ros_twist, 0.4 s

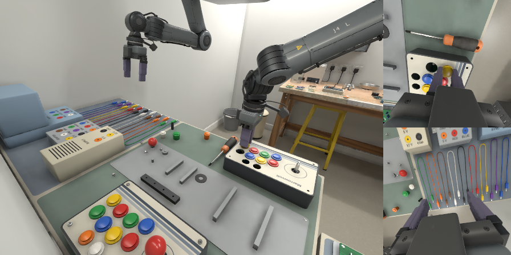R 275 -290 223, 17 0 -99, 0 -100 0, 94. L 213 226 71, 0 0 -100, -100 0 0, 23. Base. Camera 750 375 400, -71 -51 -48, -60 80 4

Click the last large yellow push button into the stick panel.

right_twist: {linear: {x: 0.000, y: 0.000, z: 0.000}, angular: {x: 0.00, y: 0.00, z: 0.00}}
right_gripper: {position: 0.094}
left_twist: {linear: {x: 0.001, y: 0.001, z: -0.034}, angular: {x: 0.00, y: 0.00, z: 0.00}}
left_gripper: {position: 0.000}
cmd_vel: {linear: {x: 0.000, y: 0.000}, angular: {z: 0.000}}
